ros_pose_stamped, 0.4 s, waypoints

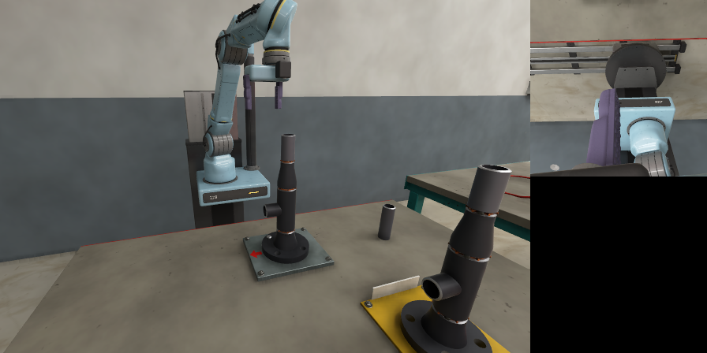R 562 102 387, 1 0 -100, 18 -98 0, 72. Base. Camera 1163 -113 406, -91 28 -32, 29 96 0
pose: {position: {x: 0.5620, y: 0.1018, z: 0.3872}, orientation: {x: -0.996, y: -0.092, z: -0.006, w: 0.000}}
gripper: {position: 0.0718}
base: {forward: 0.0000, left: 0.0000, turn_left: 0.000}

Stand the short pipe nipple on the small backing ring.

finished: true
